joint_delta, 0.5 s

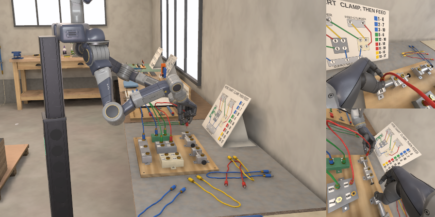R joints 73 37 -55 91 58 -84 -35, 474 -340 1033, -3 6 -100, 87 49 0, 13, tips 15 27 125, 15 67 125, 6 43 74, -10 41 66, -21 39 59. L joints 4 58 -84 43 104 -27 13, 579 -143 964, -29 -65 -70, -94 31 10, 2, tips 12 -35 124, 16 -58 126, 6 -46 62, -11 -43 55, -22 -42 50. Torso joints 741. Base. Camera -211 -1888 1524, 34 91 -25, 94 -35 -1

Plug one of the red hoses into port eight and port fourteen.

R500500500500500500500501t500499500i500500500m500500500r500500500l500500500 L481476540459525493434498t504487496i501511496m500500500r500500500l501500500 B500500500
